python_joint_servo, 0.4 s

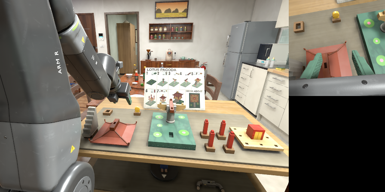R joints 1 11 127 -94 3 -82, 491 -17 1056, 66 -7 -75, -11 -99 -1, 60. Torso joints 473. Base. Camera -97 -183 1299, 93 11 -34, 11 -99 0
arm.servo_j([0.020, 0.198, 2.225, -1.637, 0.055, -1.431])
arm.gripper.move(0.060)
torso.move(0.473)
base.move(0.000, 0.000, 0.000)

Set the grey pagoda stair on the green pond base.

arm.servo_j([-0.418, 0.194, 2.166, -0.987, 0.339, -1.775])
